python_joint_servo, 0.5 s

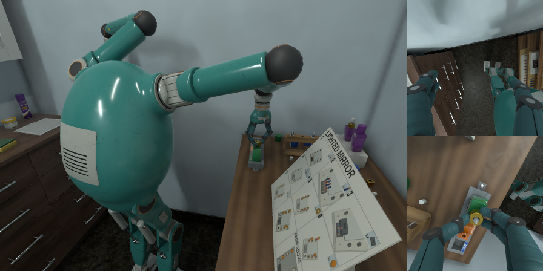R joints 92 116 -99 127 95 -66 -102, 296 -446 113, -1 0 -100, -63 78 1, 16, tips 0 -17 145, 12 16 146, -12 17 146. L joints 154 -9 114 132 -127 -82 7, 282 330 319, 0 0 -100, 0 -100 0, 126, tips 0 75 145, 12 -74 147, -12 -74 147. Torso joints 466. Base. Camera -540 -643 559, 78 44 -45, 48 -88 -3
right.servo_j([1.599, 2.026, -1.723, 2.216, 1.665, -1.143, -1.772])
right.gripper.move(0.016)
right.move_thumb(0.000, -0.017, 0.145)
right.move_index(0.012, 0.016, 0.146)
right.move_middle(-0.012, 0.017, 0.146)
left.servo_j([2.696, -0.162, 1.996, 2.302, -2.214, -1.429, 0.123])
left.gripper.move(0.126)
left.move_thumb(0.000, 0.075, 0.145)
left.move_index(0.012, -0.074, 0.147)
left.move_middle(-0.012, -0.074, 0.147)
torso.move(0.466)
base.move(0.000, 0.000, 0.000)

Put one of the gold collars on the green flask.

right.servo_j([1.535, 2.029, -1.675, 2.217, 1.665, -1.129, -0.868])
right.gripper.move(0.001)
right.move_thumb(0.000, -0.004, 0.140)
right.move_index(0.012, 0.007, 0.143)
right.move_middle(-0.012, 0.005, 0.142)
